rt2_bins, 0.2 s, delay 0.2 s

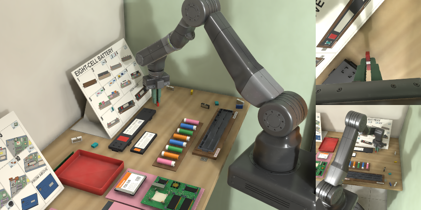R 664 -99 40, 0 0 -100, -42 -91 0, 9. Base. Camera -291 1043 842, 56 -67 -49, -77 -64 -1

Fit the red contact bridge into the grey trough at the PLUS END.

0 99 140 138 128 128 139 255 128 128 128
